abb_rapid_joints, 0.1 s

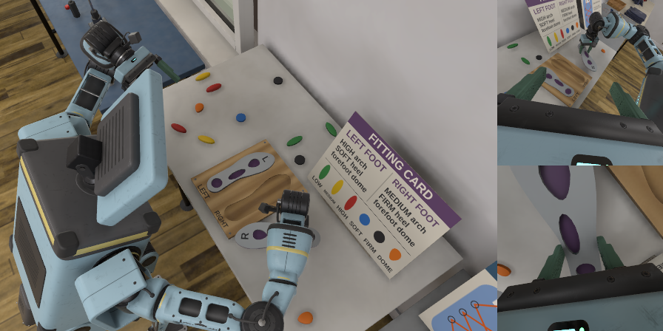R joints 122 52 -87 99 -88 94 -96, 532 -294 65, 1 0 -100, 60 80 0, 56. L joints 114 48 -23 125 -72 84 23, 385 145 388, 37 -79 -49, -89 -45 6, 110. Torso joints 366. Base. Camera 198 -644 1237, 26 46 -85, 85 -53 -3
T_ROB_R: MoveAbsJ [122.2,52.2,-86.8,98.9,-88.4,94.3,-96.2], vmax, fine, tool0;
T_ROB_R: g_MoveTo 56.1;
T_ROB_L: MoveAbsJ [114.3,48.1,-23.3,124.5,-72.1,83.8,23.2], vmax, fine, tool0;
T_ROB_L: g_MoveTo 110.0;
Set_torso [365.9];
Set_base [0.0,0.0,0.0];

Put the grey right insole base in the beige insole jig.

T_ROB_R: MoveAbsJ [122.0,50.6,-86.4,100.1,-88.4,94.6,-79.9], vmax, fine, tool0;
T_ROB_R: g_MoveTo 46.8;
Set_base [0.2,0.1,0.0];
